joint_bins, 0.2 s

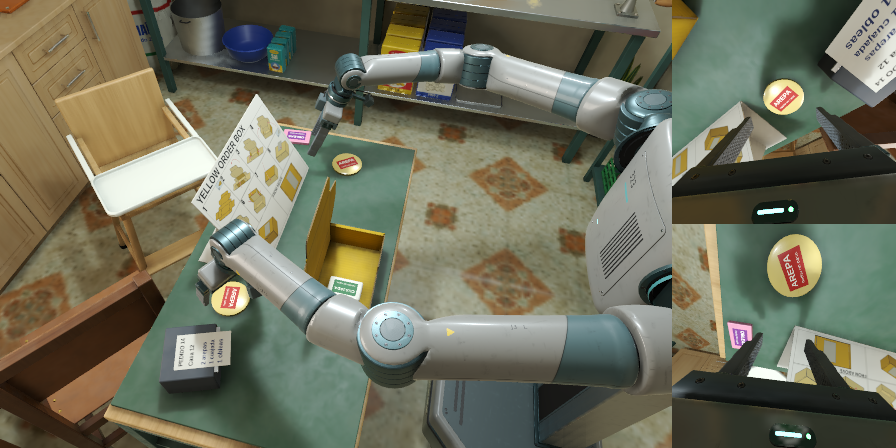R joints 72 42 -71 71 69 -71 19, 812 -364 101, 37 7 -93, -15 99 2, 78. L joints 83 16 -89 45 86 -64 -1, 878 147 96, 30 -17 -94, 50 87 0, 118. Torso joints 737. Base. Camera 524 606 1004, 13 -60 -79, -97 -24 2

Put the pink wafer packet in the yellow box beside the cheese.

129 123 132 94 135 144 100 160 128 128 128 128 128 128 128 235 128 128 128 128
